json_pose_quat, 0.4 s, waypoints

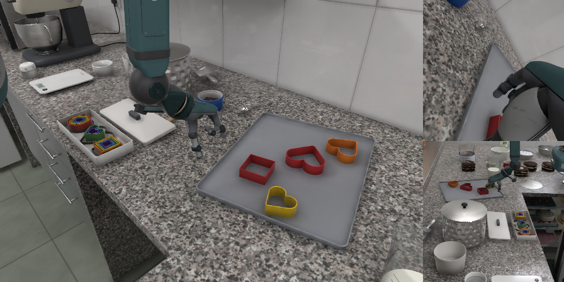R 512 11 76, 17 -21 -96, 95 31 10, 54, tips 15 0 125, 15 94 126, 6 43 74. Base. Camera 190 -519 498, 43 71 -56, 84 -53 -3
{"arm": {"position": [0.512, 0.011, 0.076], "rotation": [0.133, 0.587, 0.798, -0.037], "gripper": 0.054, "thumb": [0.015, 0.000, 0.125], "index": [0.015, 0.094, 0.126], "middle": [0.006, 0.043, 0.074]}, "base": [0.000, 0.000, 0.000]}

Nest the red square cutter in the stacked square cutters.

{"arm": {"position": [0.583, -0.067, 0.060], "rotation": [0.216, 0.513, 0.821, -0.127], "thumb": [0.015, -0.001, 0.125]}}
